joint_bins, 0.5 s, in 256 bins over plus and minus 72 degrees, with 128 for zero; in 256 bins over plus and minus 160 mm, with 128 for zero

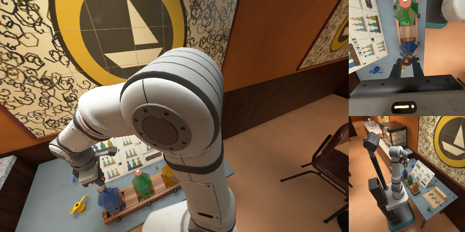R joints -55 10 120 -1 50 136, 300 341 1063, 1 0 -100, -99 -16 -1, 26. Torso joints 538. Base. Camera 5 127 1578, 73 -21 -65, -28 -96 0

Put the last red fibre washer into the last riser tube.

125 133 129 128 123 131 37 128 128 128 128
